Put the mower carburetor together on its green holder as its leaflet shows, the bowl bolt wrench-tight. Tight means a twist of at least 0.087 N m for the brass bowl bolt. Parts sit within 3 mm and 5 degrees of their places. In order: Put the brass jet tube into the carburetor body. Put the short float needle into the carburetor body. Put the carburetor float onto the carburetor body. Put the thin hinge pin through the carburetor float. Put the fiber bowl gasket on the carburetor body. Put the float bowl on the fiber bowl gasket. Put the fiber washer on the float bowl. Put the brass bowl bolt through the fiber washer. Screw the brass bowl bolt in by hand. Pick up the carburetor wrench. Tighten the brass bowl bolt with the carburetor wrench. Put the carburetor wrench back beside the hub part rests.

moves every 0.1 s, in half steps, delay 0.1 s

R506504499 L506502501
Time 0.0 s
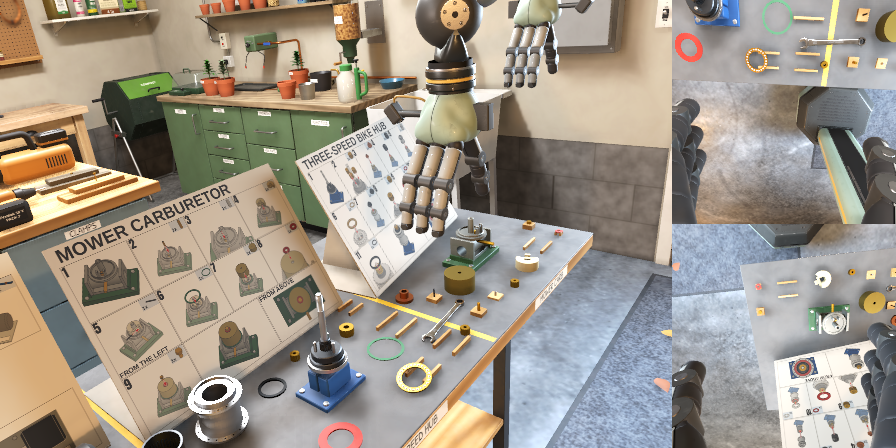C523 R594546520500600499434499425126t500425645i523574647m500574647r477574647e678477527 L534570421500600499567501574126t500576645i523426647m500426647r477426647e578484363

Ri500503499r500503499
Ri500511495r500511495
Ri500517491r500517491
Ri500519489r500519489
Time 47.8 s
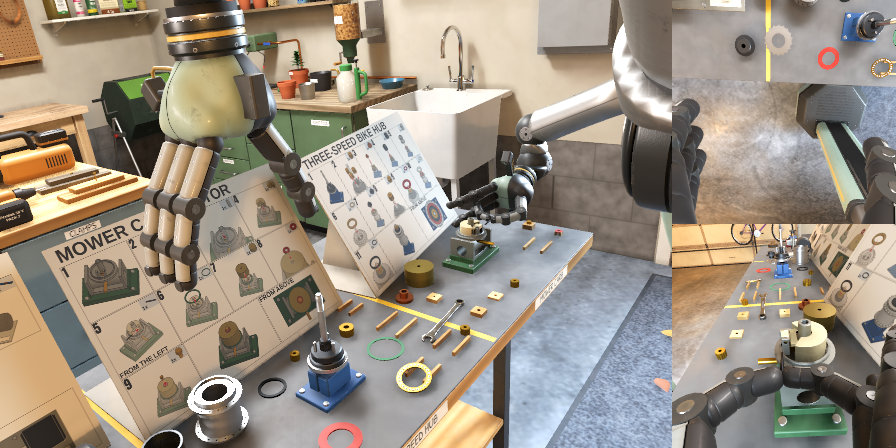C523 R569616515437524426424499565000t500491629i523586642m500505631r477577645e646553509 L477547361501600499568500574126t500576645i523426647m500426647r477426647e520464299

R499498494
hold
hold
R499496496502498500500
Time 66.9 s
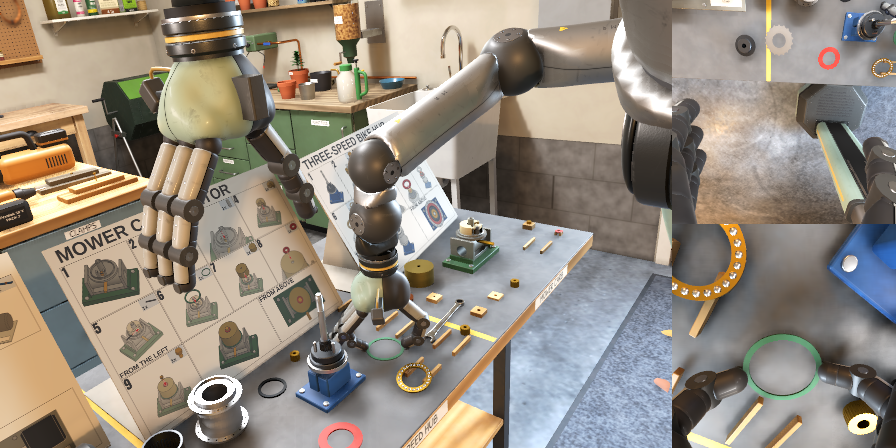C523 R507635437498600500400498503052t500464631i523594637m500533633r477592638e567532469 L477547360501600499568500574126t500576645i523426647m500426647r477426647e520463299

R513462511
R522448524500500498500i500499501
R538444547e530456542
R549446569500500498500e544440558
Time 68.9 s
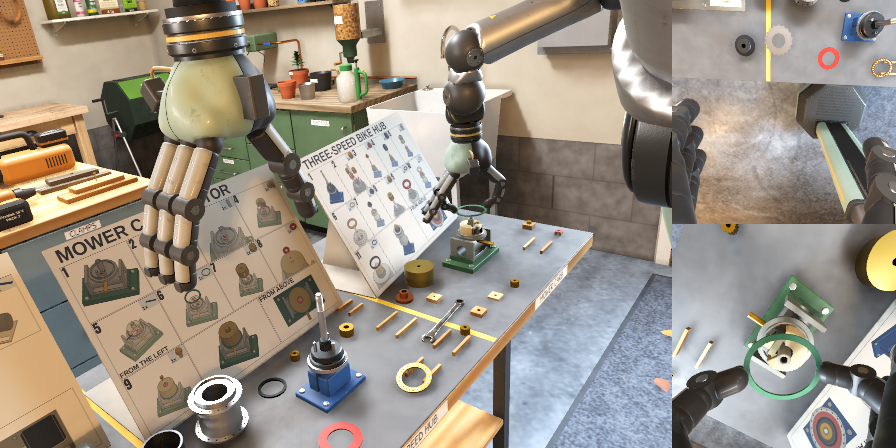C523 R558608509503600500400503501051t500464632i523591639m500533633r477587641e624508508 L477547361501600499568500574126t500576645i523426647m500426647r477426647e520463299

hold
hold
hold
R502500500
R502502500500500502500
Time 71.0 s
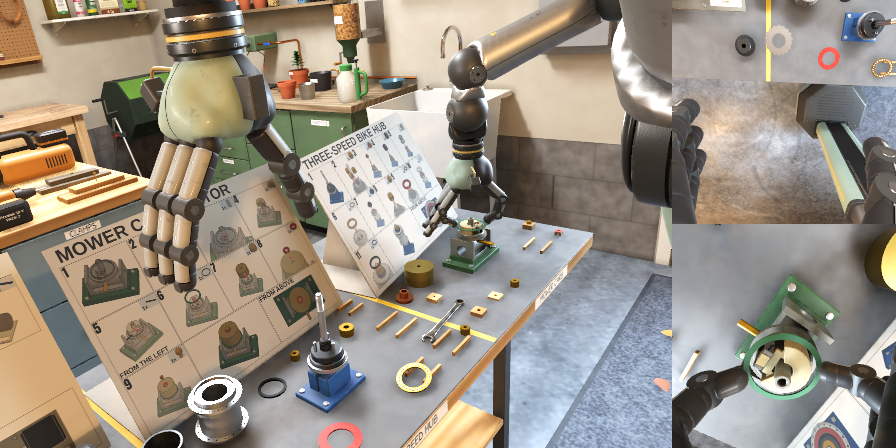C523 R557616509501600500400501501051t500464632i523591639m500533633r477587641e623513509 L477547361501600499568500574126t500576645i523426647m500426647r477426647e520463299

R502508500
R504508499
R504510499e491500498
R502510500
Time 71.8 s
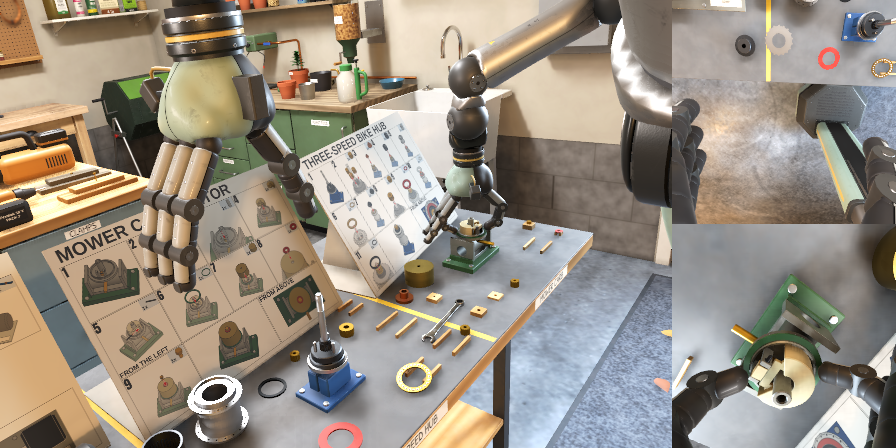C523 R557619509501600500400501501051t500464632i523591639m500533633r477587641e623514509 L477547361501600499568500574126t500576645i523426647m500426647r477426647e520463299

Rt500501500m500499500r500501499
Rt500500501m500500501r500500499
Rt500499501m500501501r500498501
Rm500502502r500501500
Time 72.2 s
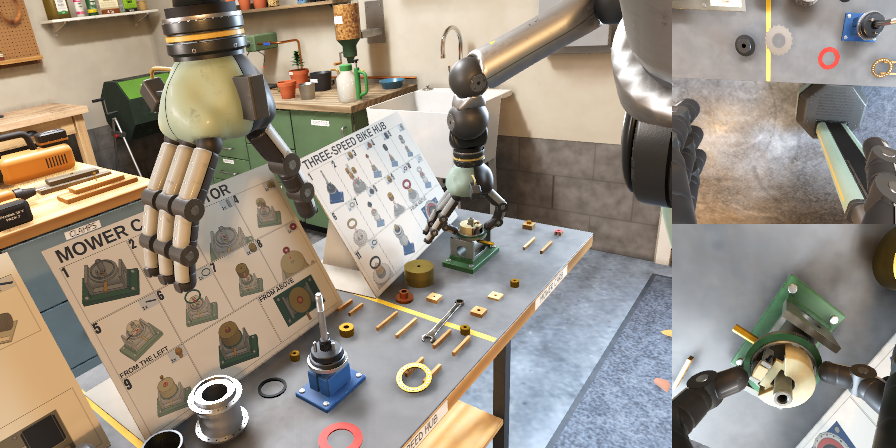C523 R558619509501600500400501501052t500464632i523591639m500533633r477587641e623514509 L477547361501600499568500574126t500576645i523426647m500426647r477426647e520463299

Rt500499501m500502503r500503499
Rt500496505i500501499m500505507r500501500
Rt500496505m500507508
Rt500497504m500509508
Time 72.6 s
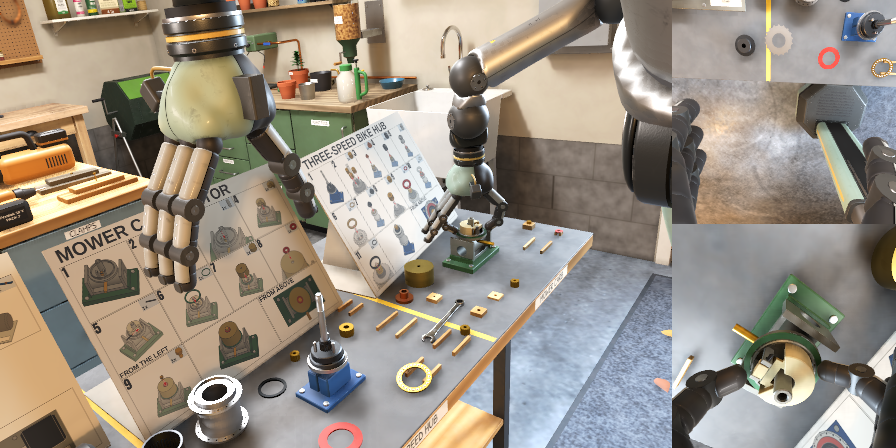C523 R557618509500600501400500501054t500460636i523591638m500533636r477588640e623513509 L477547360501600499568500574126t500576645i523426647m500426647r477426647e520463299

R502506500m500510507
Rm500512506
Rm500513505
Rm500515505
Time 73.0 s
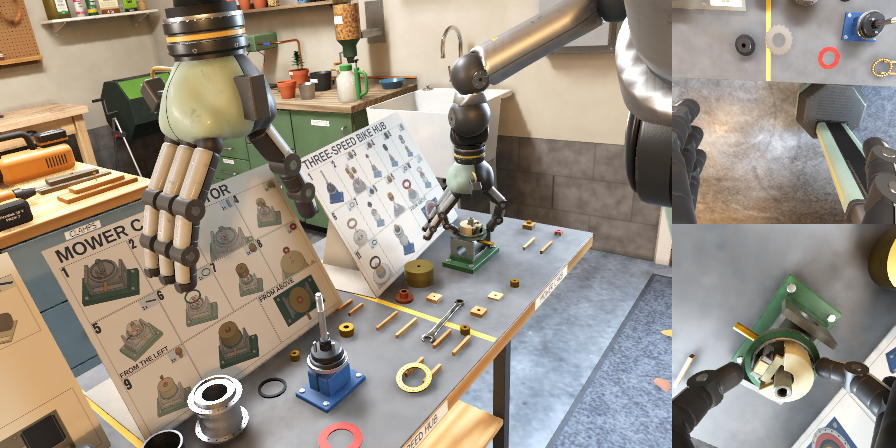C523 R558618509500600501400500501055t500459638i523592638m500532639r477588641e624513509 L477547360501600499568500574126t500576645i523426647m500426647r477426647e519463299

R502512500499500496500m500516505
Rt500499500m500518504
Rm500519504
Rm500520504
Rt500500501i500503498m500502499r500505497
Rt500501500i500507495m500492497r500509493
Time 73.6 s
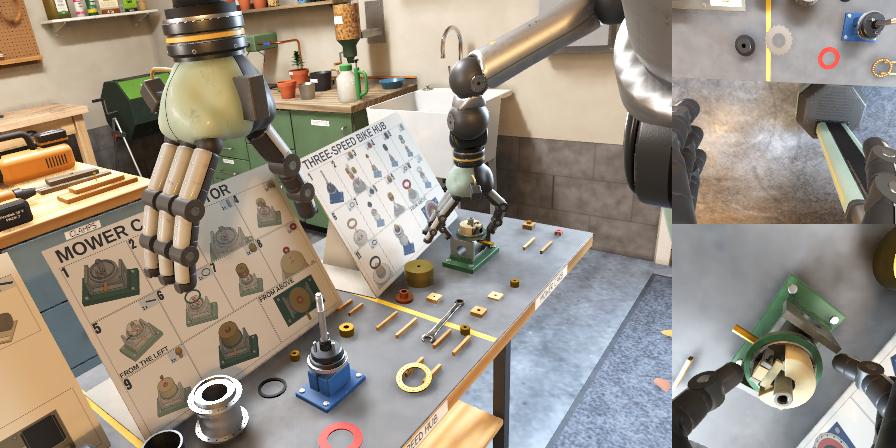C523 R557620509501600500400501501074t500458638i523592638m500550644r477588640e622514509 L477547361501600499567500574126t500576645i523426647m500426647r477426647e520463299

R505494495t500501500i500507495m500490497r500508494
R505494495i500505496r500507494
Ri500504497r500507494
Rr500507494
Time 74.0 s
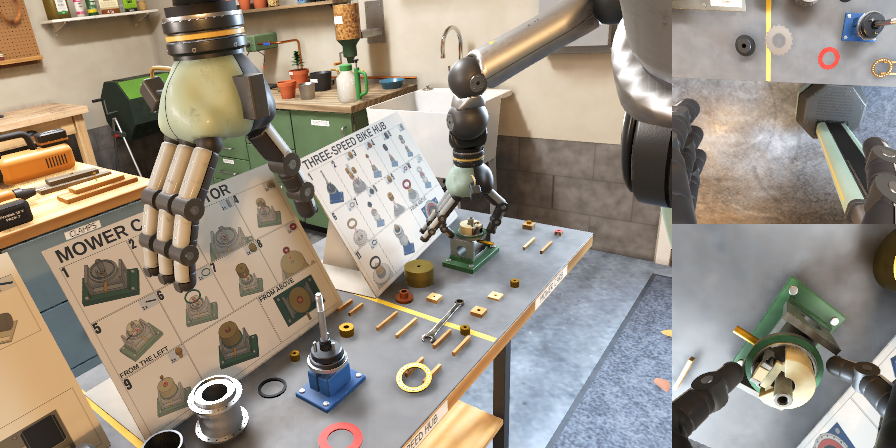C523 R558619509501600500400501501064t500459639i523599633m500540640r477595636e622514509 L477547360501600499567500574126t500576645i523426647m500426647r477426647e520463299

Ri500503497r500507494
Ri500503497
R502492500t500496505i500504497m500503505r500506494
R502482500t500495506m500505506r500504496
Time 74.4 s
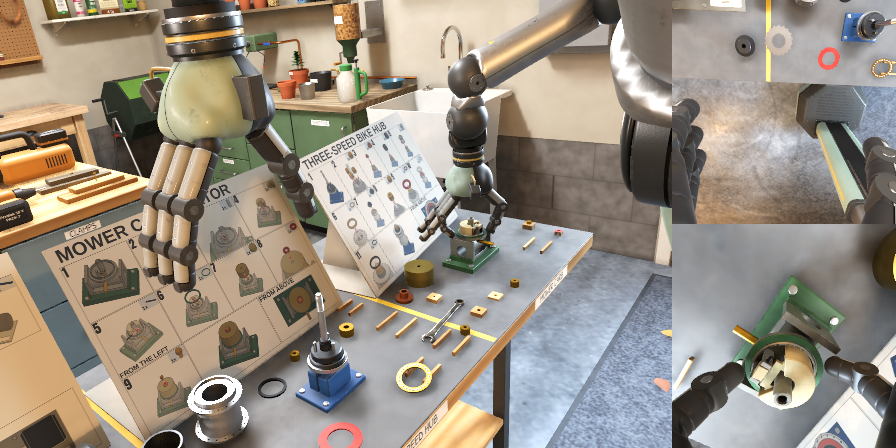C523 R558619509502600500400502501063t500459639i523599632m500540641r477599633e622514509 L477547361501600499568500574126t500576645i523426647m500426647r477426647e520463299

R501468496500502500500i500503497r500503498
R500452492500504500500t500498503i500501499
R490452474500512500500r500504496
R476470442500522502500
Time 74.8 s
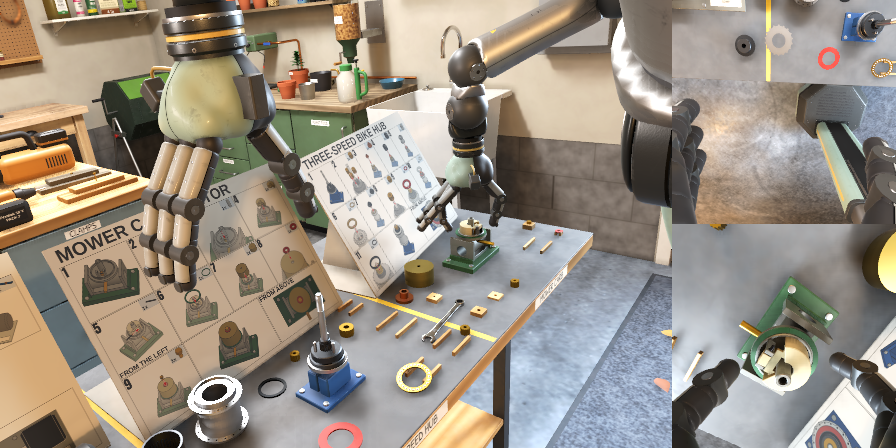C523 R557611508501600500400501504074t500453645i523603629m500545646r477600631e623510509 L477547361501600499568500574126t500576645i523426647m500426647r477426647e520463299

R469492419500528502500e458502489
R465514412500528500500e448510487
R467528419500526500500e443520486
R476532432498522500500e454522488
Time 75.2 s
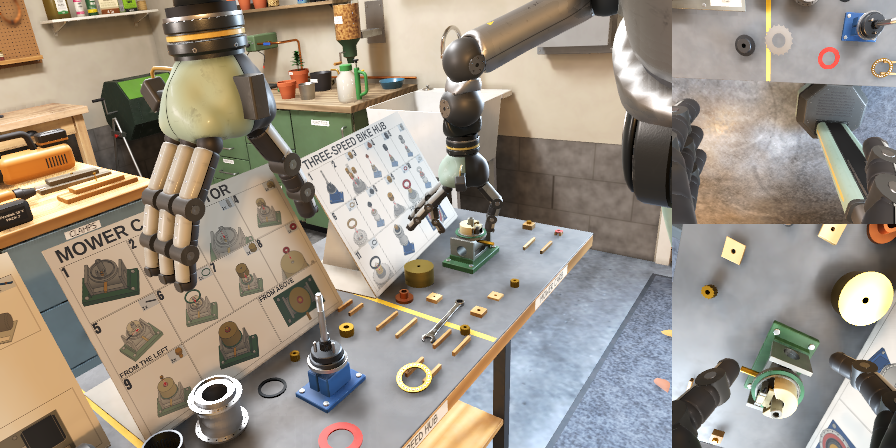C523 R550611490501600500403501524073t500454645i523603629m500545646r477603629e613512506 L477547361501600499568500574126t500576645i523426647m500426647r477426647e520463299

R482526451499518502500
R490522467500514502500
R496516482500510502500
R500506492
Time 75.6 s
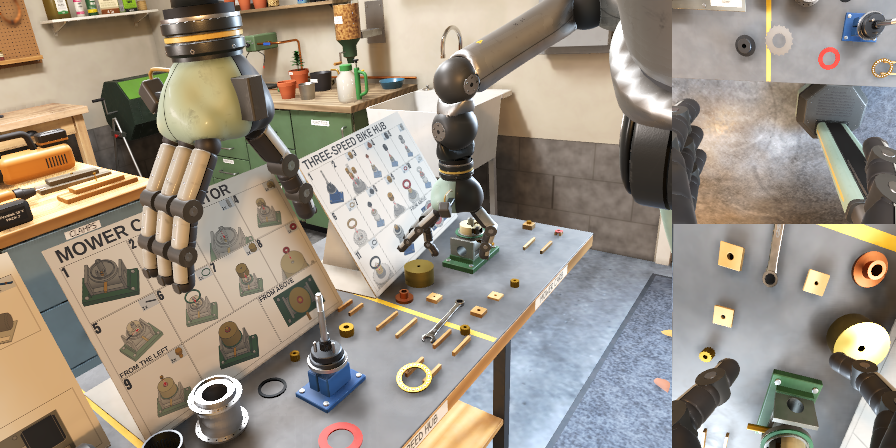C523 R546617481500600500407500536073t500454645i523603629m500545646r477603629e608515505 L477547361501600499568500574126t500576645i523426647m500426647r477426647e520463299

hold
hold
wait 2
R502500501
R503502503
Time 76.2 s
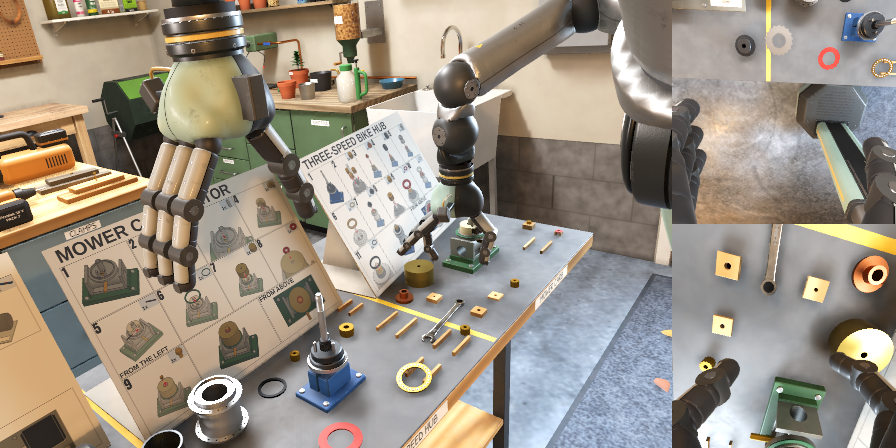C523 R546618480500600500407500537073t500454645i523603629m500545646r477603629e608516505 L477547361501600499568500574126t500576645i523426647m500426647r477426647e520463299

hold
hold
hold
R502498500500494500500
R500496500500486500500
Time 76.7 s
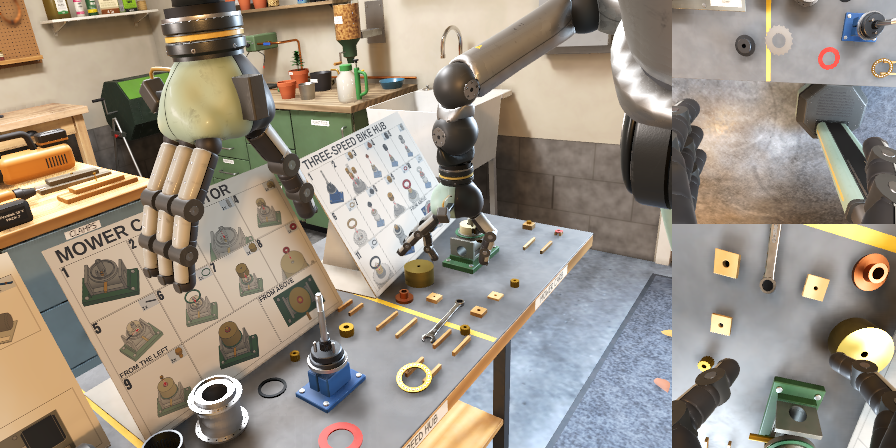C523 R546618481500600500407500537073t500454645i523603629m500545646r477603629e608516505 L477547361501600499568500574126t500576645i523426647m500426647r477426647e520463299

R497496503500474500500
R493498506500464500500
R488500509500454500500
R482498512500444500500e481484488
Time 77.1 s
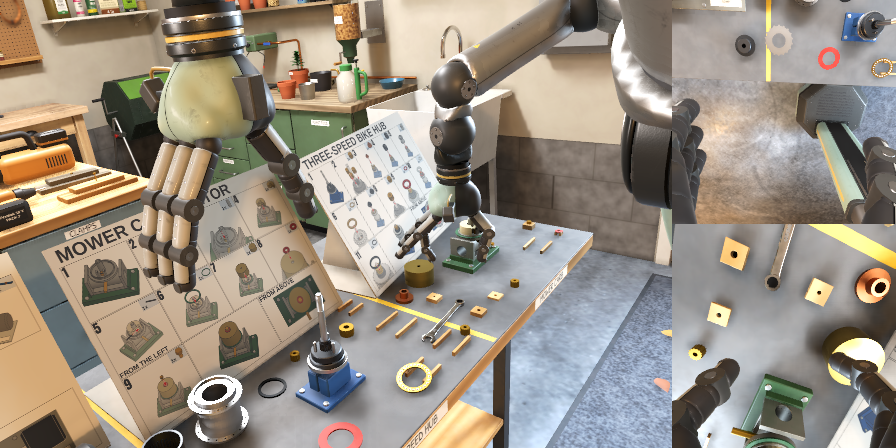C523 R544618481500600500401500515073t500454645i523603629m500545646r477603629e606515504 L477547361501600499568500574126t500576645i523426647m500426647r477426647e520463299

R477498516500436500500
R475498516500430500500
R475498518500430500500
R473498518500430500500
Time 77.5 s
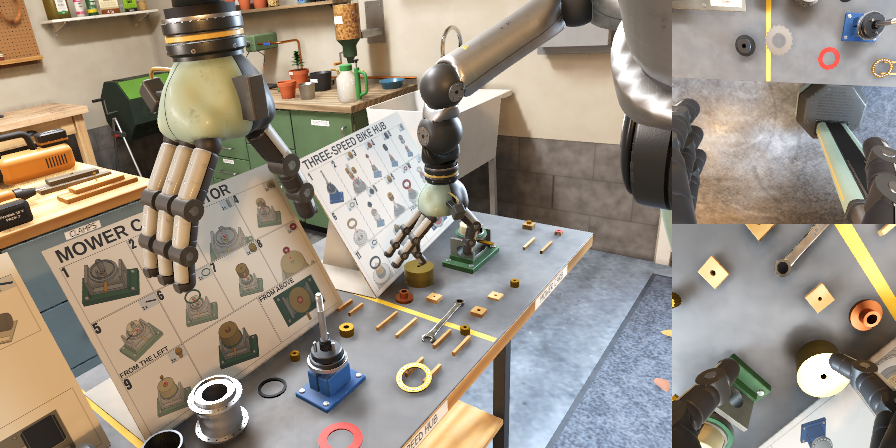C523 R538618485500600500406500465073t500454645i523603629m500545646r477603629e601512501 L477547361501600499568500574126t500576645i523426647m500426647r477426647e520463299

R473498518500428500500e471486480
R473498517500430500500e470482478
R475498516500432500500e473492482
R478498513500436500500e481508490
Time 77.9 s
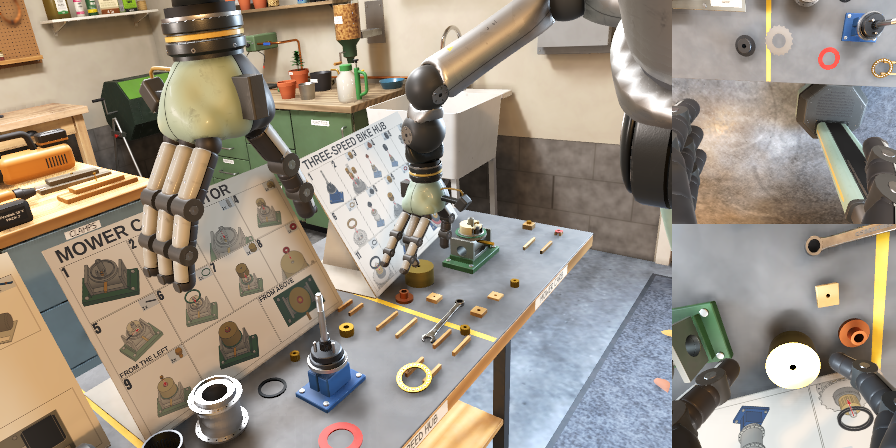C523 R532618489501600500437500422073t500454645i523603629m500545646r477603629e595509497 L477547361501600499568500574126t500576645i523426647m500426647r477426647e520463299

R486498511500446500500e486510493
R490498509500456500500e488500491
R495498505500466502500
R499498502500478500500
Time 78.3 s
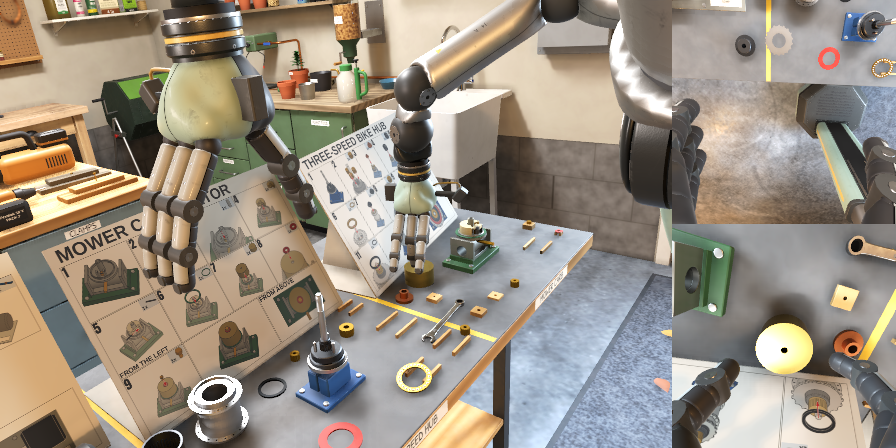C523 R528618491500600500472500404073t500454645i523603629m500545646r477603629e593509495 L477547361501600499568500574126t500576645i523426647m500426647r477426647e520463299

R502498500500490500500
hold
hold
hold
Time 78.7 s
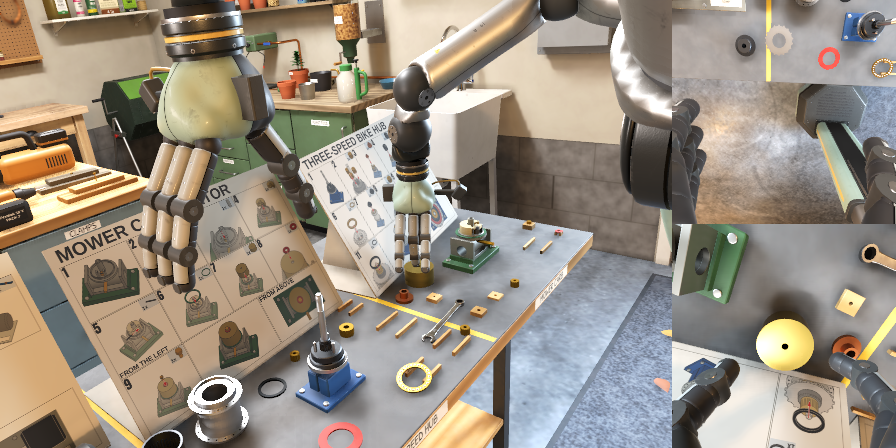C523 R528618491500600500479500402073t500454645i523603629m500545646r477603629e593509495 L477547361501600499568500574126t500576645i523426647m500426647r477426647e520463299

R503510497
R503522497500498500500e495526503
R503532497e495536505
R502536500e495536503
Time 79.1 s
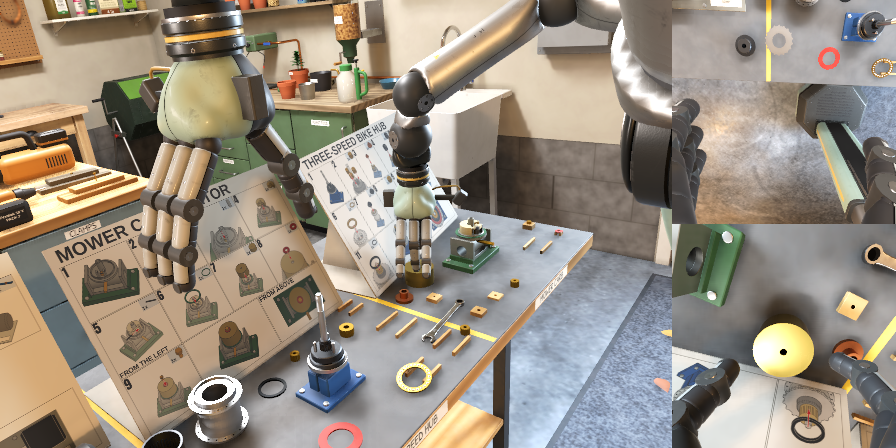C523 R528622490500600500480500402073t500454645i523603629m500545646r477603629e593513496 L477547360501600499568500574126t500576645i523426647m500426647r477426647e520463299

R502532500
R504528499
R504522499
R502514500
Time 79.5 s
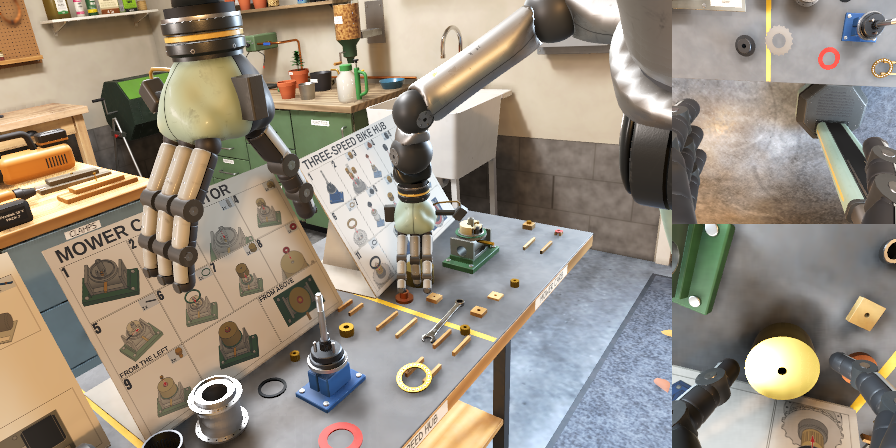C523 R528629490501600500480500402073t500454645i523603629m500545646r477603629e591518496 L477547361501600499568500574126t500576645i523426647m500426647r477426647e520463299

R502506500
hold
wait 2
Rt500503496m500496495
Rt500507492m500492491
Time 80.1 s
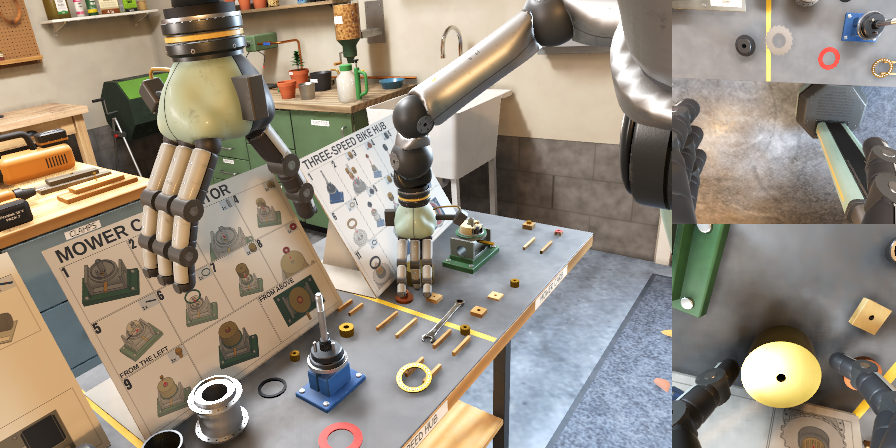C523 R528630490500600500480500402071t500455644i523603629m500543645r477603629e591519496 L477547361501600499568500574126t500576645i523426647m500426647r477426647e520463299

Rt500509488m500490487
Rt500510487m500496493
Rt500503495m500496493
Rt500499504m500498501r500499501
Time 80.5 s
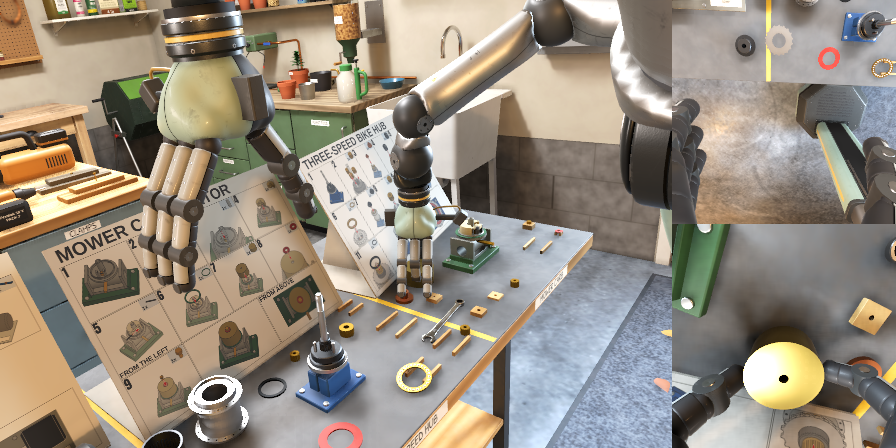C523 R528630490500600500480500402054t500464632i523603629m500536634r477603629e591519496 L477547361501600499568500574126t500576645i523426647m500426647r477426647e520463299

Rt500498507i500496503m500492500r500497503
Rt500502505i500494505m500490500r500494505
Rt500505503i500494505r500494505
Rt500508498i500494505m500491495r500494505
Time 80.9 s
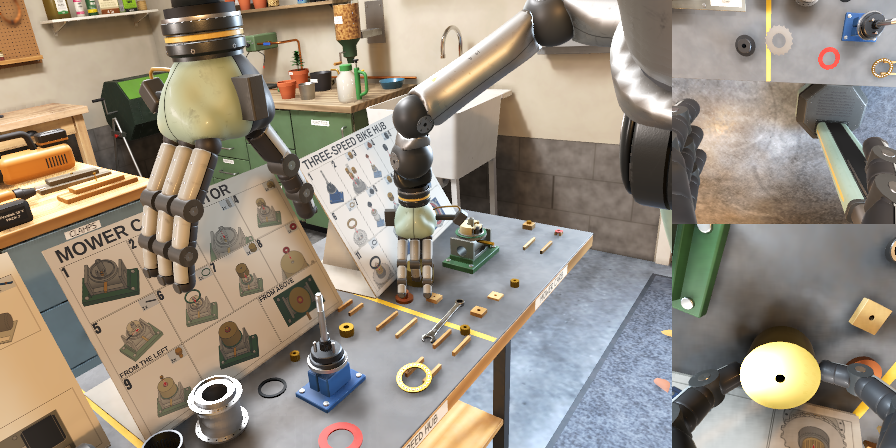C523 R528630490500600500480500402053t500461639i523598633m500532635r477598633e591519496 L477547361501600499568500574126t500576645i523426647m500426647r477426647e520463299

Rt500509495i500494505m500492495r500494505
Ri500493505r500493505
Ri500493504r500493505
R504492501t500507498i500495504m500492498r500493504
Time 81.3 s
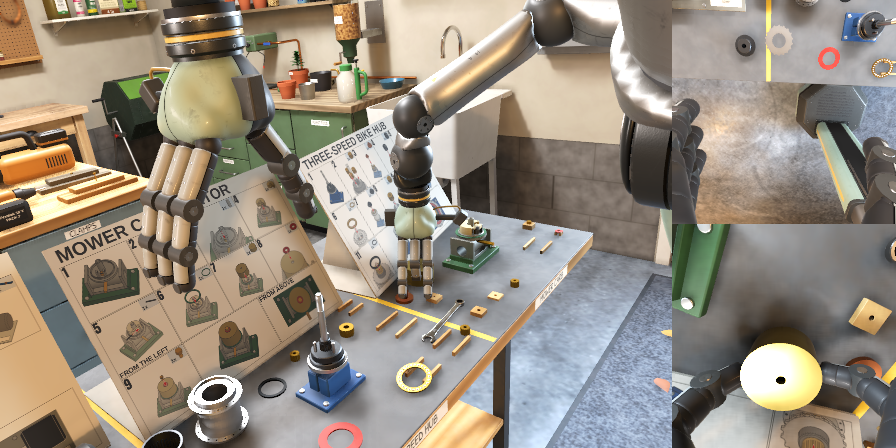C523 R528630490500600500480500402052t500463636i523589639m500533633r477590639e591519496 L477547361501600499568500574126t500576645i523426647m500426647r477426647e520463299

R507480503i500494504r500494504
R516464509t500506499i500494503r500495503
R529450518i500498501r500495502
R548438528i500499500r500498501
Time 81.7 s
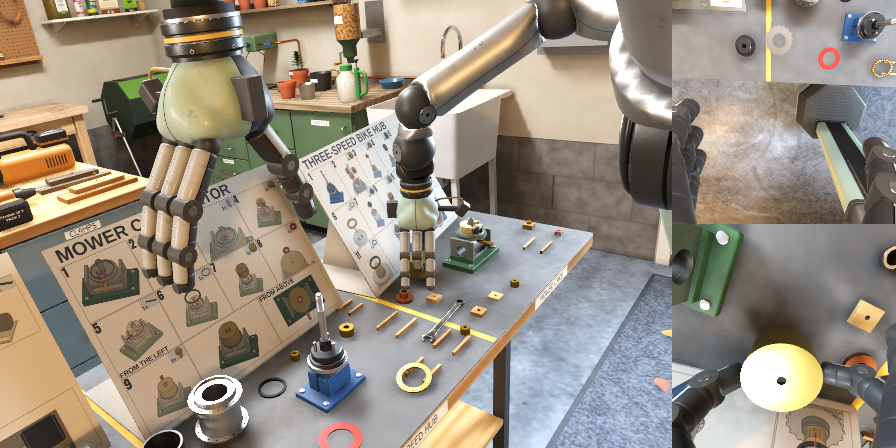C523 R531623492500600500480500402053t500462636i523583643m500533633r477583643e596514498 L477547361501600499568500574126t500576645i523426647m500426647r477426647e520463299

R562428537i500497501r500498501
R572422543r500496501e576448526
R578422545i500496502r500497501e581448520
R578436545t500507498i500497501r500497501e578460517
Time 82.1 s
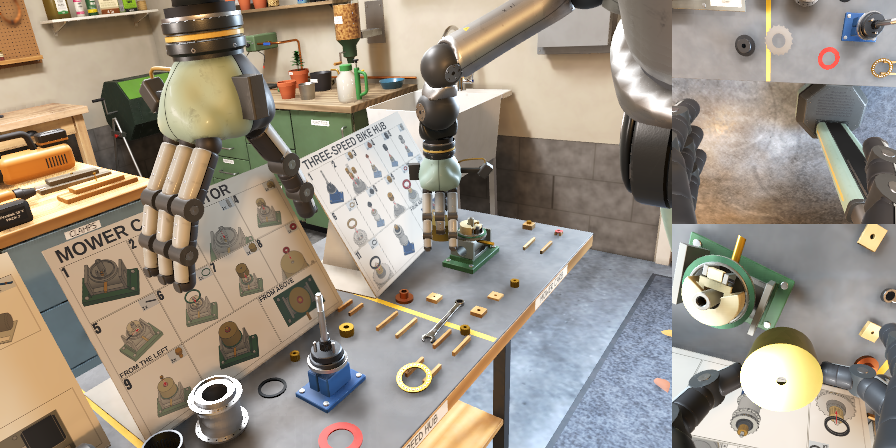C523 R546607502500600501480500402053t500462636i523580644m500533633r477579644e613503504 L477547361501600499568500574126t500576645i523426647m500426647r477426647e520463299

R571460541e567478513
R553488533
R531514519
R514520509
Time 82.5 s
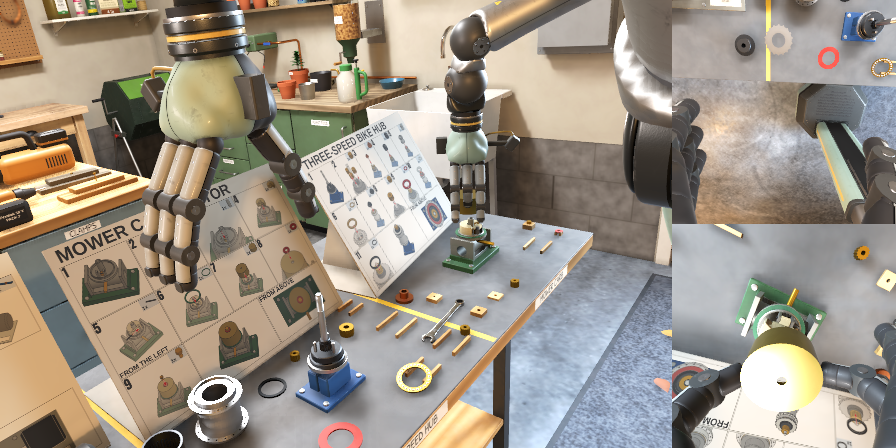C523 R557603509500600500480500402052t500463636i523578645m500533633r477578645e625501506 L478547361501600499568500574126t500576645i523426647m500426647r477426647e520463299

hold
hold
hold
hold
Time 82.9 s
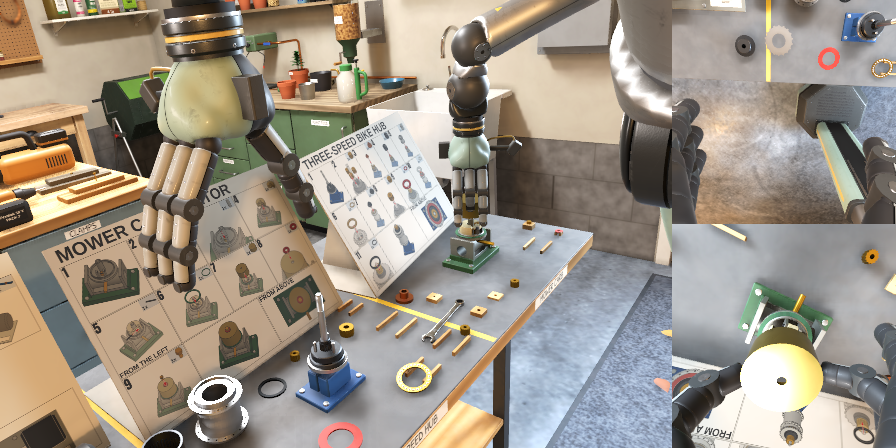C523 R557605509500600500480500402052t500463636i523578645m500533633r477578645e625501507 L477547361501600499568500574126t500576645i523426647m500426647r477426647e520463299

hold
R502500500
R501502498500500498500
R501504498
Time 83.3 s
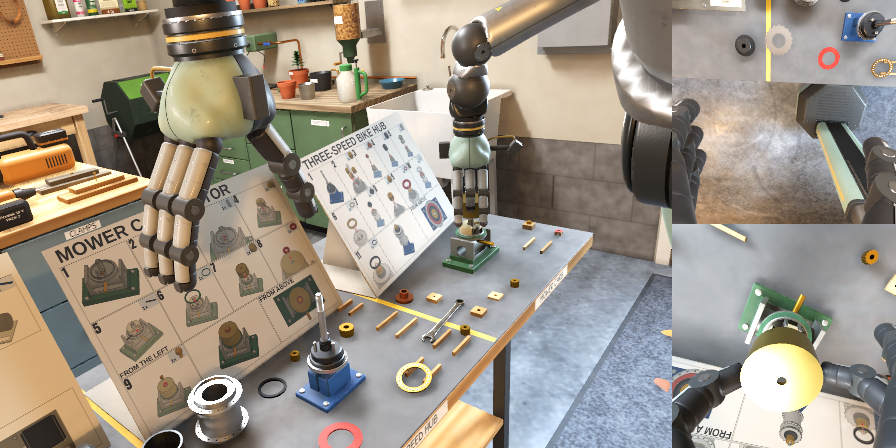C523 R558605509501600500480500402052t500463636i523578645m500533633r477578645e624502507 L477547361501600499568500574126t500576645i523426647m500426647r477426647e520463299

R501506498501500498500
R503506497501500498500
R503506497500500498500
R502508500e495514503
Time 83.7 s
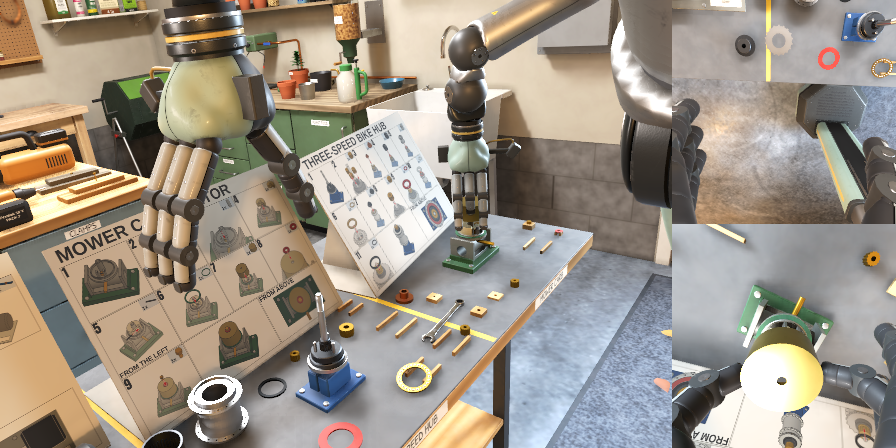C523 R558607509503600500480501402052t500463636i523578645m500533633r477578645e623502506 L477547361501600499568500574126t500576645i523426647m500426647r477426647e520463299

R502508500e497518505
R502508500e497520505
R502508500
R504510499
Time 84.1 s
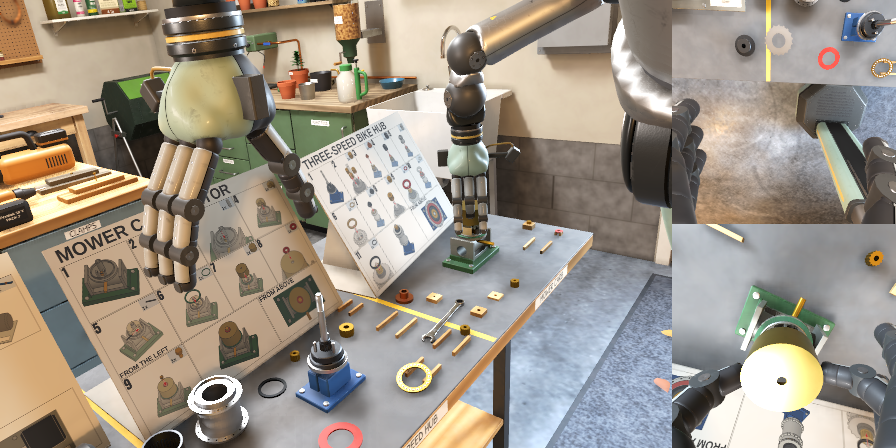C523 R558609509503600500480501402052t500463636i523578645m500533633r477578645e623506508 L477547361501600499568500574126t500576645i523426647m500426647r477426647e520463299

R501508498
R501506498
R502508500
R502508500
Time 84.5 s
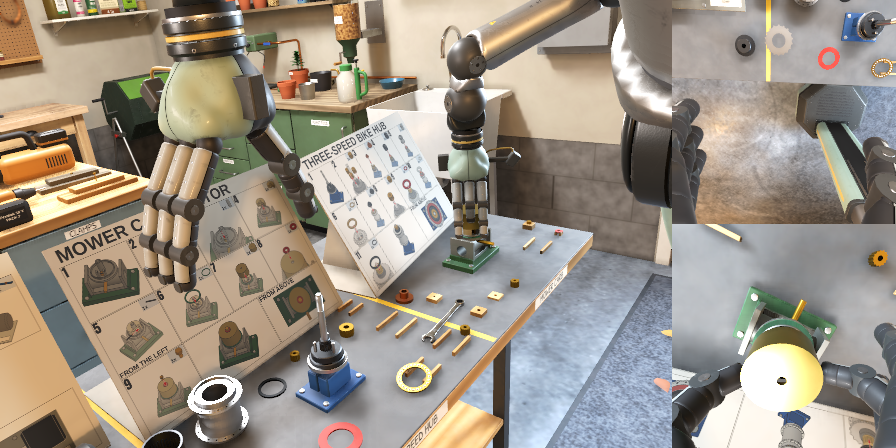C523 R558611509503600500480501402052t500463636i523578645m500533633r477578645e622507508 L477547361501600499568500574126t500576645i523426647m500426647r477426647e520463299

R501508498
R501508498
R504508499
R504508499
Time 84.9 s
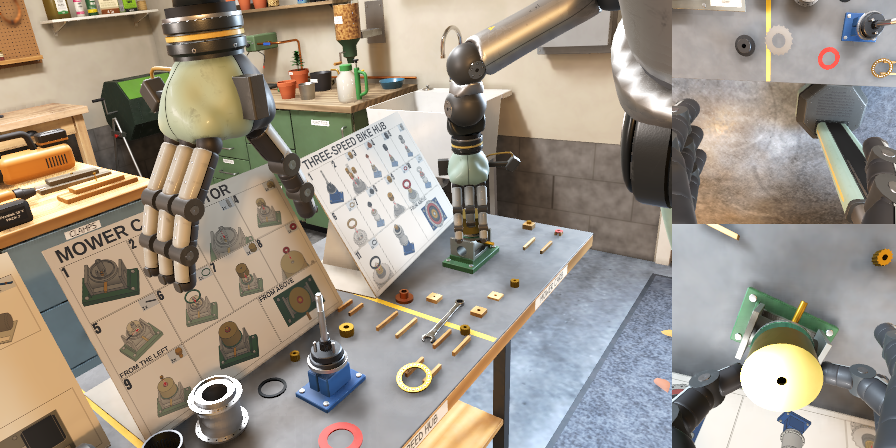C523 R558613509503600500480501402052t500463636i523578645m500533633r477578645e622508508 L477547361501600499568500574126t500576645i523426647m500426647r477426647e520463299

R502508500
R502508500
hold
hold
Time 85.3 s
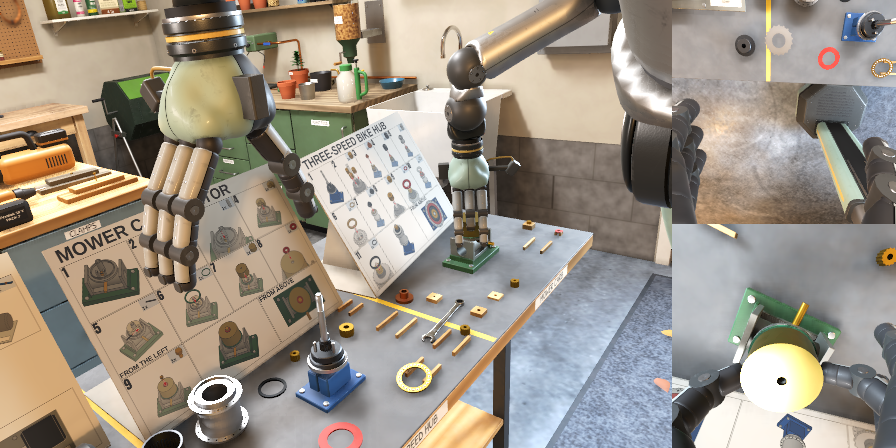C523 R558615509503600500480501402052t500463636i523578645m500533633r477578645e622509508 L477547361501600499568500574126t500576645i523426647m500426647r477426647e520463299

Rt500505499m500494499
Rt500502500m500498500
Rt500500501m500500501
Rt500499501m500500502
Rm500501502
Rt500499501m500501502
Rt500497505m500503505
Rt500495505i500508496m500505507r500508496
Rt500497503i500514493r500516491
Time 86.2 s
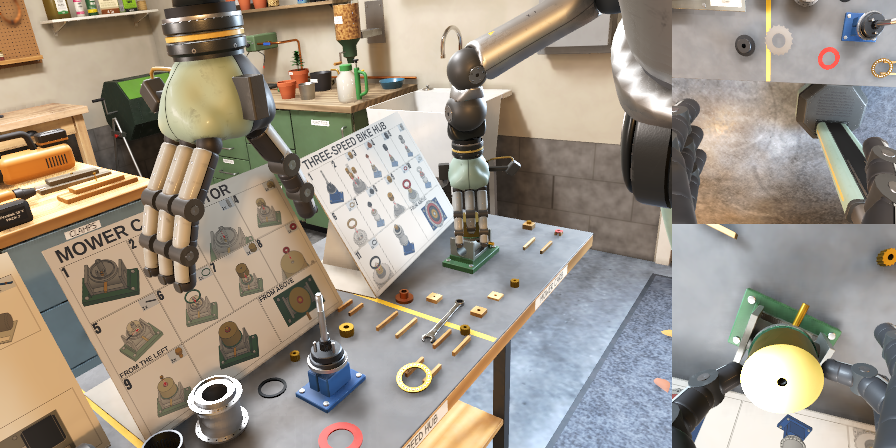C523 R558615509503600500480501402062t500458641i523579644m500538639r477580644e622509508 L477547361501600499568500574126t500576645i523426647m500426647r477426647e520463299

Rt500499500i500514492r500516490
Rt500501499i500513491r500514490
Ri500512491r500510493
hold
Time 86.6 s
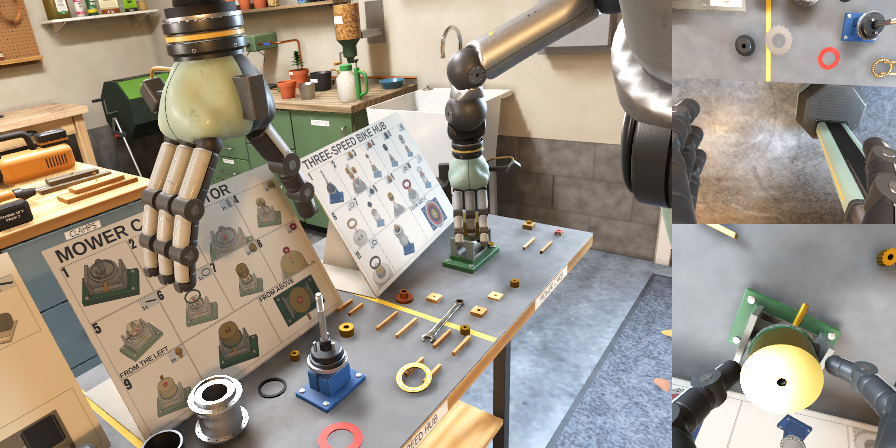C523 R558615509503600500480501402066t500457641i523597634m500540642r477599632e622509508 L477547361501600499568500574126t500576645i523426647m500426647r477426647e520463299

R502486500t500501499r500504497
R502472500i500502498
R501462498
R501462498i500501499
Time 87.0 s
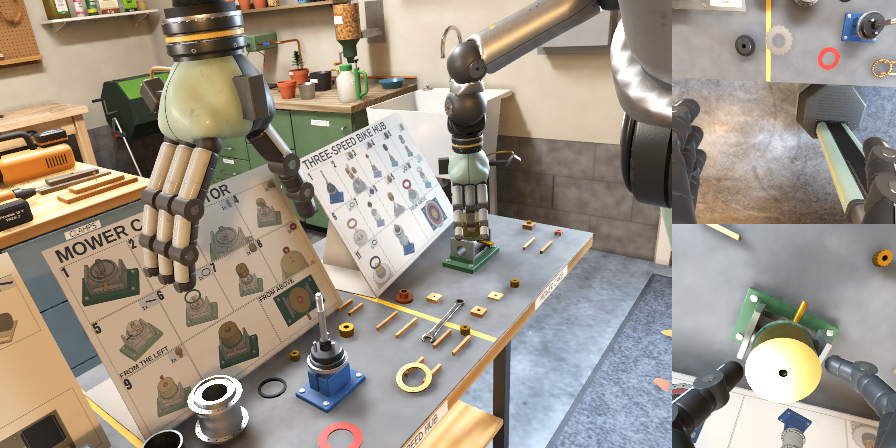C523 R558610509502600500480501402064t500458640i523602630m500540642r477603629e623507508 L477547361501600499568500574126t500576645i523426647m500426647r477426647e520463299

R502476500
hold
R502498500
hold
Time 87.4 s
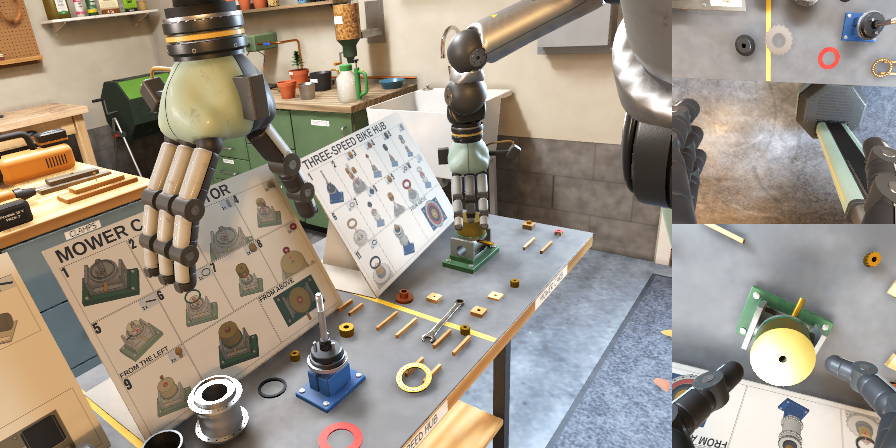C523 R558607509503600500480501402064t500458640i523602629m500540642r477603629e623506508 L477547361501600499568500574126t500576645i523426647m500426647r477426647e520463299

Rt500501498m500498498
R509492502500494500500t500505493m500495493
R517488504500484500500t500508489m500492489
R538496512498472500500t500510491m500491492
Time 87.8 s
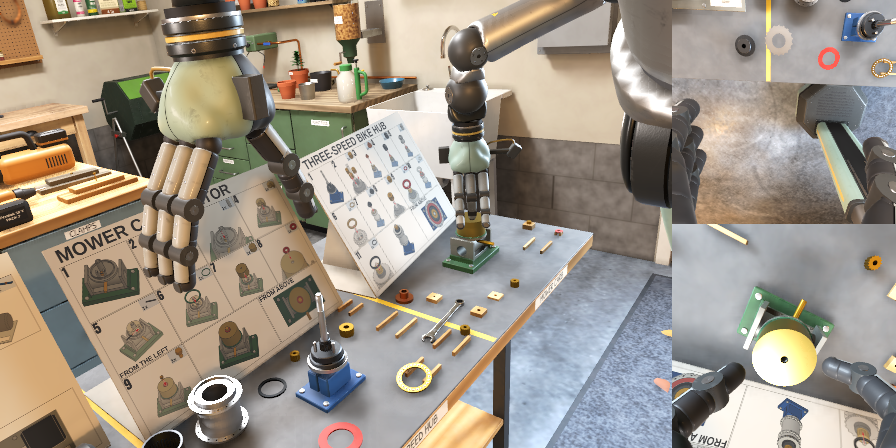C523 R559606509503600501486501401053t500463635i523602629m500534635r477603629e625505508 L477547361501600499568500574126t500576645i523426647m500426647r477426647e520463299

R560508521498462500500t500508494m500490495e549496507
R581520529499454502500m500490499e575516513
R598532533496450501500t500503499m500494499e588532515
R607542537496448501500t500503501m500495500e593538509
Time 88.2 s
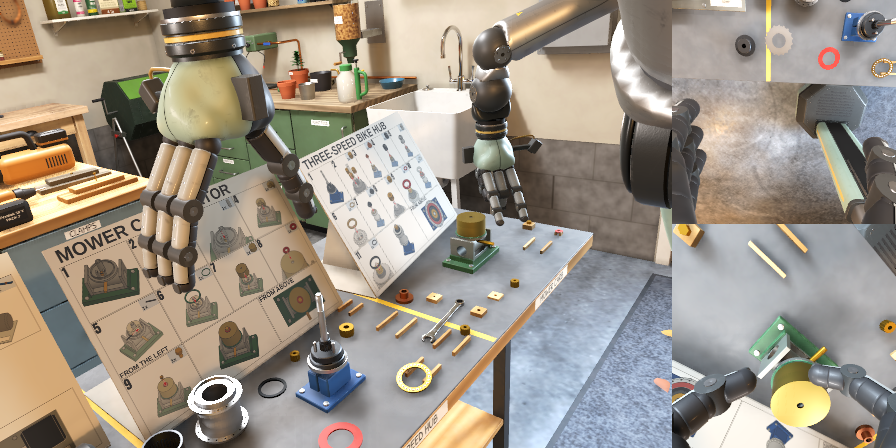C523 R575610515502600500519499402034t500471628i523602629m500523631r477603629e641508510 L477547361501600499568500574126t500576645i523426647m500426647r477426647e520463299

R609548538498446500500t500504501m500496500e591546503
R607548535498446499500t500505501m500497500e588548498
R602548532498448499500t500503500m500499499e583548493
R586544527498454500500t500504499i500497502m500496498r500498501e561538490
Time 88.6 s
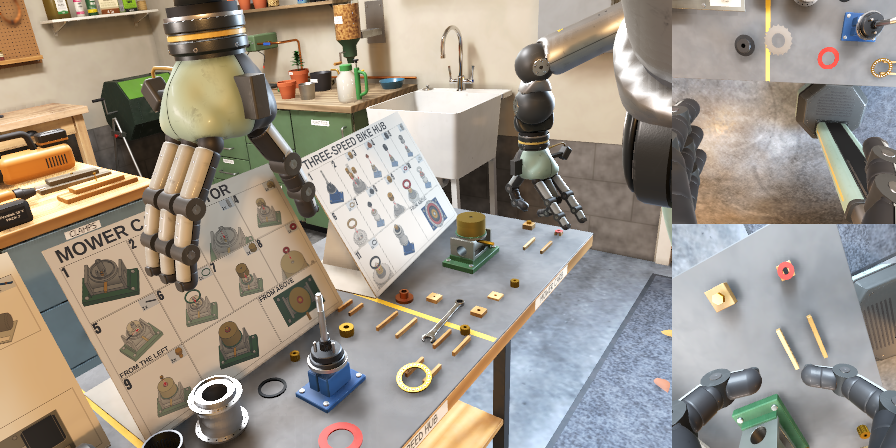C523 R599621524502600498556498417027t500475629i523602629m500520631r477603629e662518510 L477547361501600499568500574126t500576645i523426647m500426647r477426647e519463299

R569538523498458499500t500502500i500501500m500499500r500500499e547532491
R544526514500466498500t500499500m500499500r500501499
R527516508500476500500t500502500i500499501m500497499r500499501
R511506502500488500500t500502501i500501500m500501501r500501500
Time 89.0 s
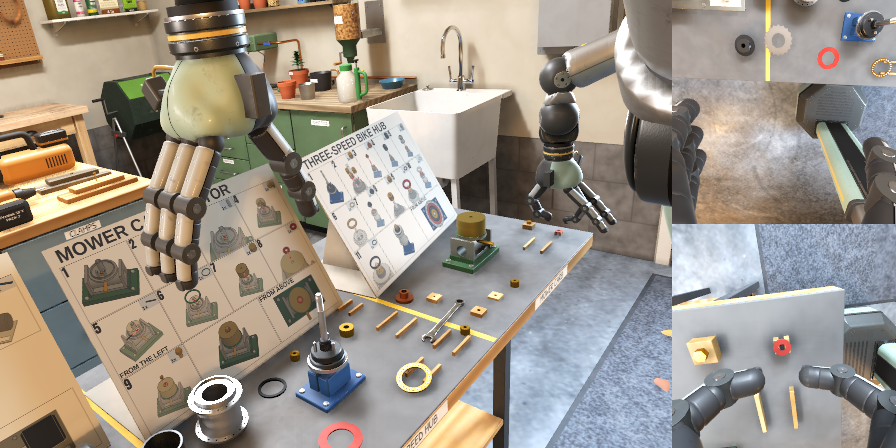C523 R610628528502600498576497435024t500477628i523602629m500518630r477602629e669523508 L478547361501600499568500574126t500576645i523426647m500426647r477426647e519463299

Rm500502501
R500498498t500501500i500501499
hold
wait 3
R499498496
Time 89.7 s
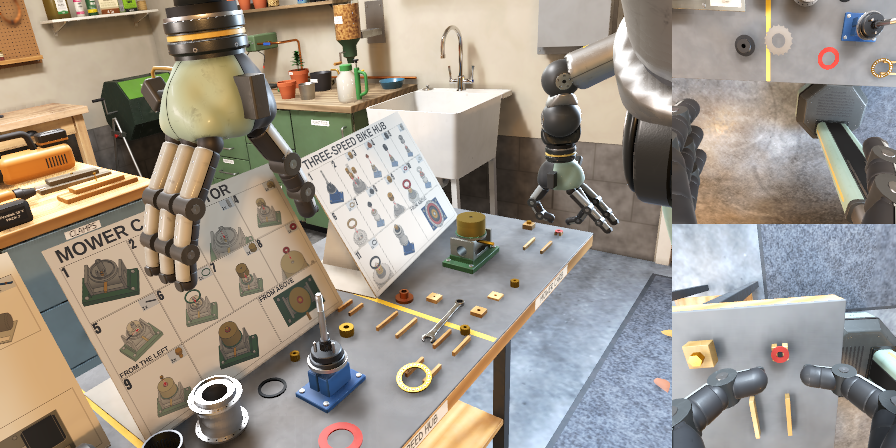C523 R610628528503600498577496436023t500479629i523603629m500520631r477603629e669523508 L477547361501600499568500574126t500576645i523426647m500426647r477426647e520463299

hold
hold
hold
R502506500
R502516501500498500500
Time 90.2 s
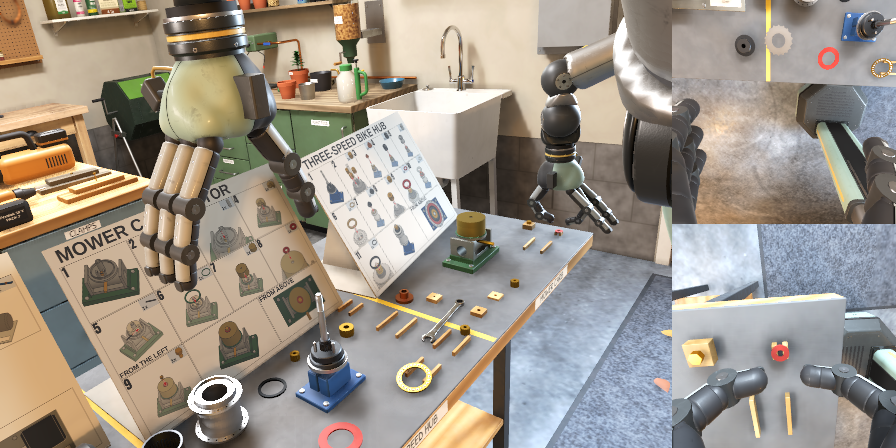C523 R610628528503600498577496436023t500479629i523603629m500520631r477603629e669523508 L477547361501600499568500574126t500576645i523426647m500426647r477426647e520463299

R502522501e495516503
R502522501e497520503
R504516499
R501510498
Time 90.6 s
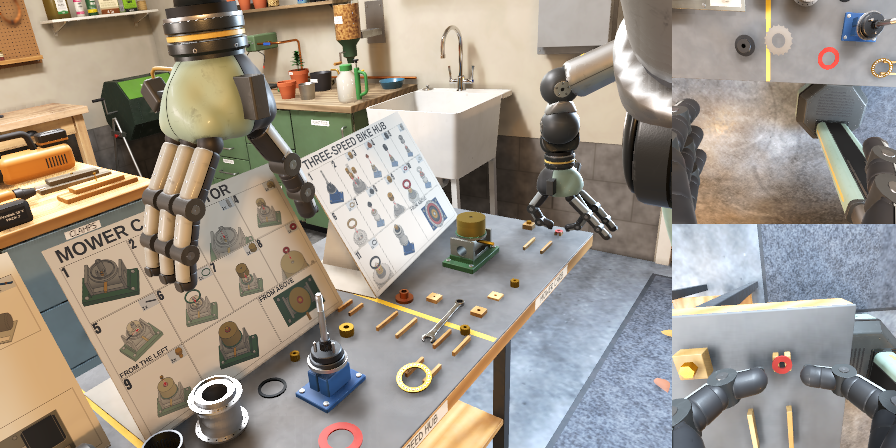C523 R610633528503600498577496436023t500479629i523603629m500520631r477603629e668526509 L477547361501600499568500574126t500576645i523426647m500426647r477426647e520463299

hold
hold
hold
Rt500504500m500496500
R502500500t500505500m500495500
